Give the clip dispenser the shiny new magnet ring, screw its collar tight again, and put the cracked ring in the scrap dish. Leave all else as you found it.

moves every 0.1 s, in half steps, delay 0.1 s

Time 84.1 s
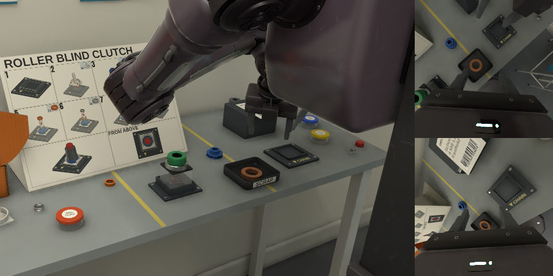C525 R555623541464593510591537483070e644521524 L545617506509591541598500479070e479571437

hold
hold
hold
hold
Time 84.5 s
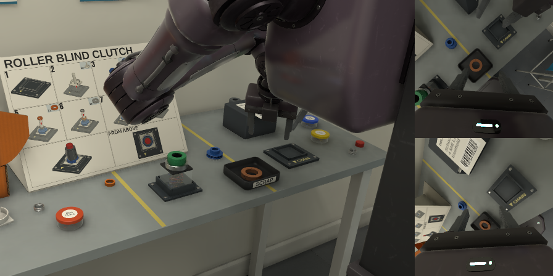C525 R555623541464593510591537483070e644521524 L545617506509591541598500479070e479571437

done
